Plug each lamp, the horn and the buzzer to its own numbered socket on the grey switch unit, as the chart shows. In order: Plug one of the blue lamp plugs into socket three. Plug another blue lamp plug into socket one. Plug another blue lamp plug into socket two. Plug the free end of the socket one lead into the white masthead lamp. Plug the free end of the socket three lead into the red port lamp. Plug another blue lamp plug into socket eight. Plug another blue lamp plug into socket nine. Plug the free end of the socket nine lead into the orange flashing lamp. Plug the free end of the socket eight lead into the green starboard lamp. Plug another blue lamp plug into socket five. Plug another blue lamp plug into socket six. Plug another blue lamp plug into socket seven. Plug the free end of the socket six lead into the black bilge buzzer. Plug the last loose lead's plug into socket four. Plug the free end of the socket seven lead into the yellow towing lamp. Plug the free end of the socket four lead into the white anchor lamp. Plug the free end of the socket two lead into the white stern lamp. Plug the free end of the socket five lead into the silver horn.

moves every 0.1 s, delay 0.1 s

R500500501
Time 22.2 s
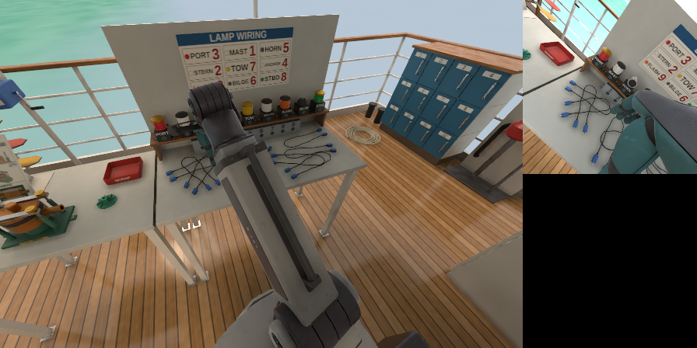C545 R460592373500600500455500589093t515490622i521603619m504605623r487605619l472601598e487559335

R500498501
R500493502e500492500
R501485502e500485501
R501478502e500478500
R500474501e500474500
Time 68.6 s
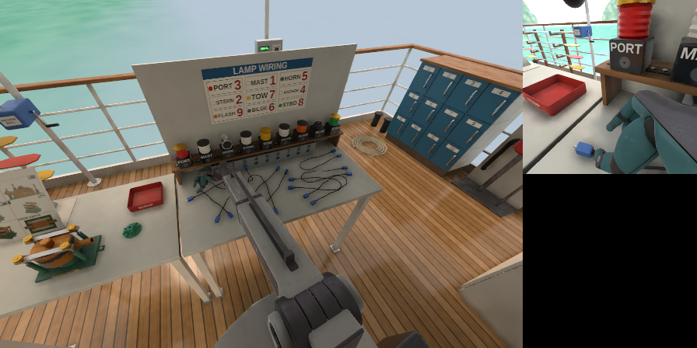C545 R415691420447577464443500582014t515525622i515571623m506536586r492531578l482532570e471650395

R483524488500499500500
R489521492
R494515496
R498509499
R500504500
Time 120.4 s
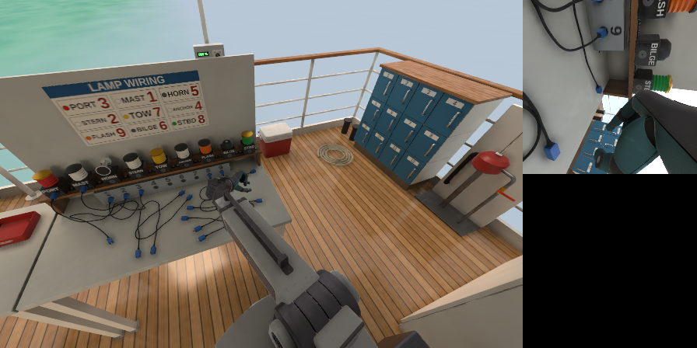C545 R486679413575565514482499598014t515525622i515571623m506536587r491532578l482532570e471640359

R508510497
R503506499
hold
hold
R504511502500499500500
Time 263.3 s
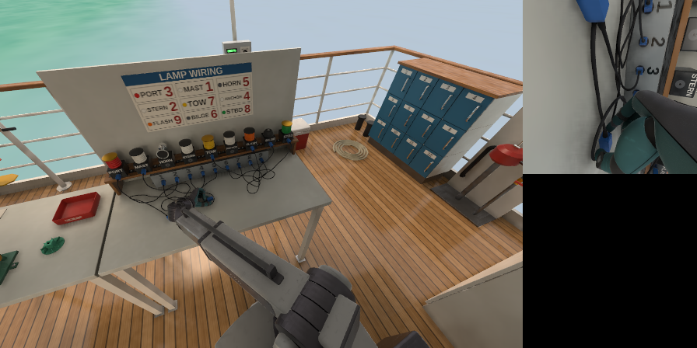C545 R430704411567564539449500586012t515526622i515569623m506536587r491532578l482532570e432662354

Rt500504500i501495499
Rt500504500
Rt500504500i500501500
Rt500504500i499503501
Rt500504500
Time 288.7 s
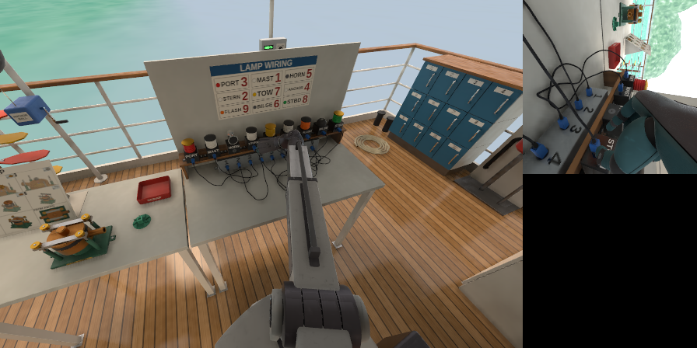C545 R502660463479563575404500473011t515527621i515572623m507534577r492529570l483531561e538626414

R513502479500537500500m500502504r499501503l500500505
R511503481500537499500m500501503r500501503l500501506
R511505482500537499500m500501503l500501502
R510505485501535499500m499501504l500501502
R508505488501532499500l500501502
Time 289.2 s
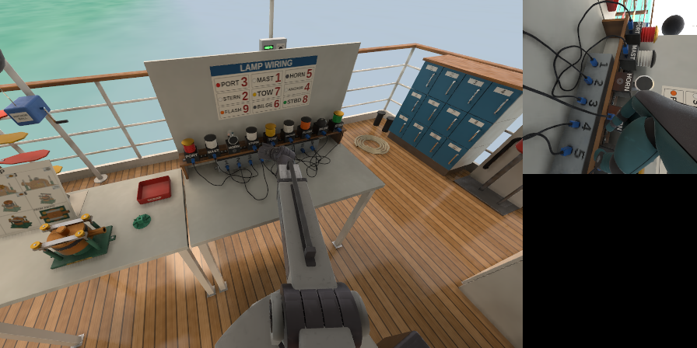C545 R511663452529564571407500537014t515524622i515571623m507536584r492531578l482532569e526626386

R506506489501531500500
R506506490501530500500m500500501
R507506491500531499500
R509508491500534499500
R511509491501537499500
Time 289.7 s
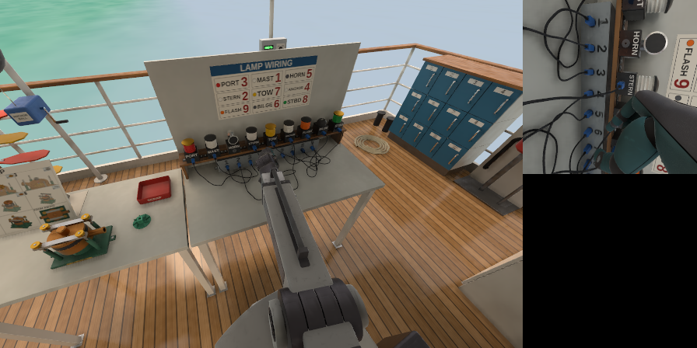C545 R517666445562565544442501581014t515524622i515571623m506536587r492531578l482532570e511629378

R512508491501538499500
R513508491501538499500
R514509491500538499500
R515510490500537499500
R516510489499537499500
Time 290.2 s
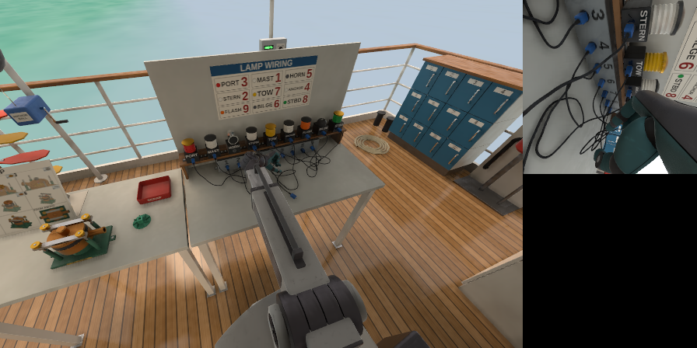C545 R525671438576565496506499600014t515524622i515571623m506536587r492531578l482532570e496633387

R518511488499537499500
R519512487499537499500
R520514485500534500500
R519517486500527500500
R515517488499519500500
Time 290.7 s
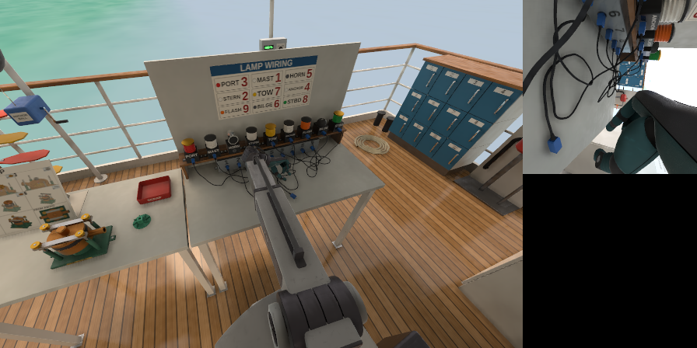C545 R534677429559565452563499577014t515524622i515571623m506536587r492531578l482532570e495639404

R510515492
R505512495499503500500
hold
hold
hold
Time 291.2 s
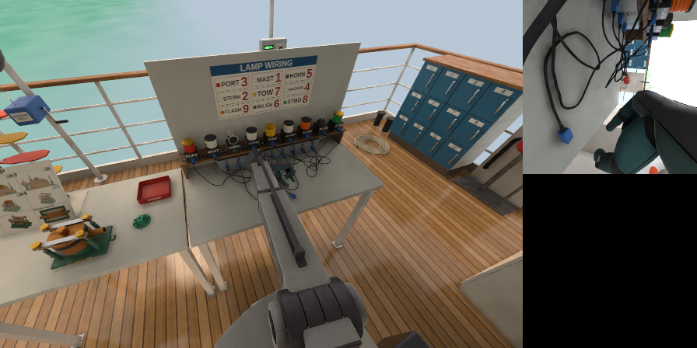C545 R538683425553564445572500569014t515524622i515571623m506536587r492531578l482532570e499644408

R502511498500499500500
R505523495500498500500
R506532493500497500500
R506534494500497500500
R505531495500497500500
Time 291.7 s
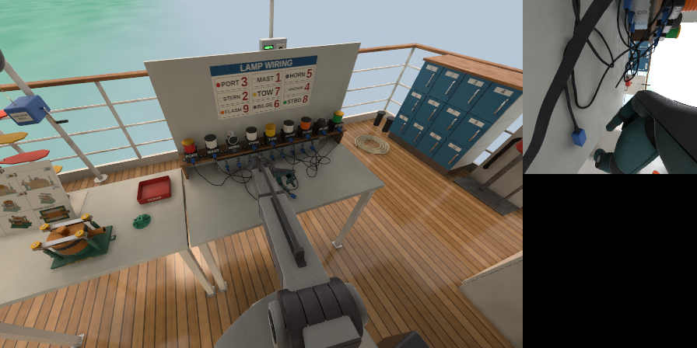C545 R540693423555564446570500571014t515524622i515571623m506536587r492531578l482532570e500651405

R503526496
R501517498
R501510500
hold
hold
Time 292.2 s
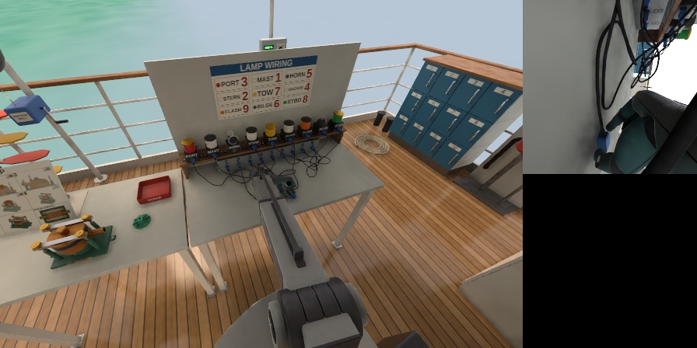C545 R541703421556564447569500573014t515524622i515571623m506536587r492531578l482532570e502661403

hold
Rt500504500i500493499
Rt500505500i501492499
R500501500t500505500
Rt500505500i500499500
Rt500504500
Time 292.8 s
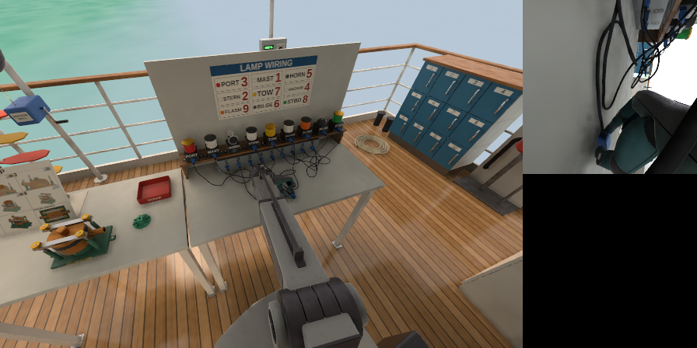C545 R541703421556564447569500573006t515529622i516564622m506536587r492531578l482532570e502661403

Rt500504500
Rt499505500i500498500
Rt499505500i500496500
Rt500505500i501495499
Rt501506498i501494499m500500499
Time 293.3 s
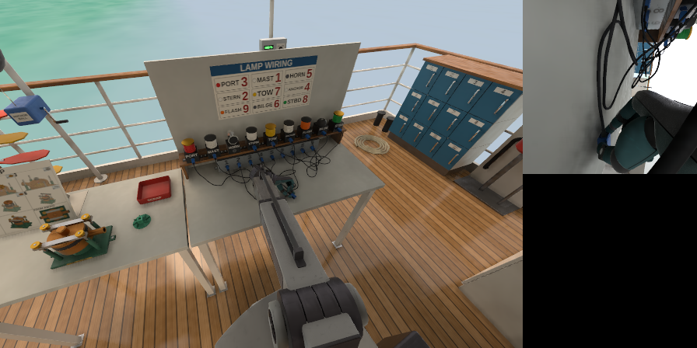C545 R541703421556564447569500573001t515534622i516563622m506536587r492531578l482532570e502661402

Rt503521491i504479494m500499496r500499497l501499498
Rt505533481i506466486m500498496r500499496l501499496
Rt506536478i507462482m500498496l502499496
Rt506538477i506461480m501498496r500499496l502499496
R499496501m501498496r500499496l501499496
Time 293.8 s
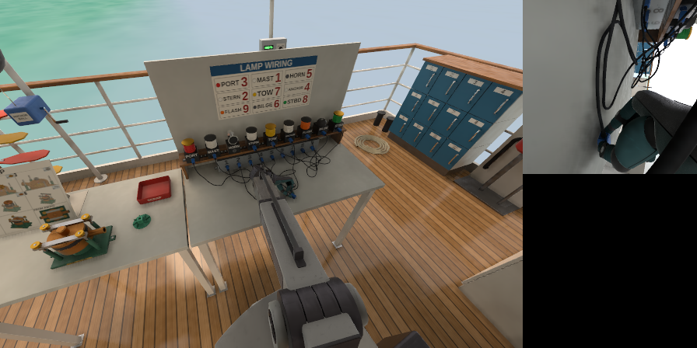C545 R541703421556564447569500573000t514536622i517561622m506535583r492530575l483531567e502661403

R497489502t507538477m501499496r500499496l501499496
R490480504500495500500m500499496r500499496l501499496
R481473507500487500500m500499496r500499496l501500497
R473472509500479499500t508538477m500499496r500499496
R469474509500473499500m500499496r500499496l500500498
